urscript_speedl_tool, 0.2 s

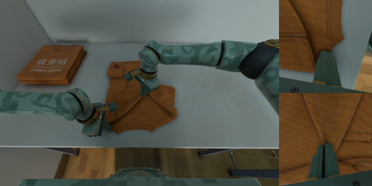R 20 434 304, -11 99 -9, -62 1 79, 2. L -134 464 149, 24 97 -1, 0 -1 -100, 0. Base. Head 0 54. Camera 479, 0 81 58, 100 0 0

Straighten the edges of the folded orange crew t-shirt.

speedl(in_tool([-0.003, 0.002, 0.003, 0.00, 0.00, 0.00]), a=5) # right
rq_move(251) # right
speedl(in_tool([0.000, 0.000, 0.000, 0.00, 0.00, 0.00]), a=5) # left
rq_move(255) # left
set_base([0.000, 0.000, 0.00])
set_head([0.00, 0.00])
